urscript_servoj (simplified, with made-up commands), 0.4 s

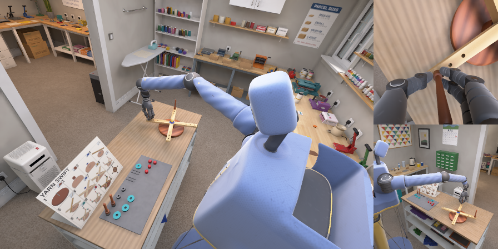R joints 94 18 -132 44 -68 33 -56, 1001 -344 102, -10 -1 -99, -99 9 10, 13, tips 0 -17 176, 15 18 177, -15 18 177. Torso joints 843. Base. Camera 89 475 1093, 40 -65 -65, -78 -61 13
servoj([1.6430, 0.3121, -2.2979, 0.7654, -1.1929, 0.5756, -0.9712])
rq_move(234)
set_thumb([0.000, -0.017, 0.176])
set_index([0.015, 0.018, 0.177])
set_middle([-0.015, 0.018, 0.177])
set_torso([0.843])
set_base([0.000, 0.000, 0.0000])

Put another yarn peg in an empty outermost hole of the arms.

servoj([1.6612, 0.3360, -2.2771, 0.8062, -1.1861, 0.5549, -0.9573])
rq_move(211)
set_thumb([0.000, -0.026, 0.177])
set_index([0.015, 0.024, 0.177])
set_middle([-0.015, 0.024, 0.177])
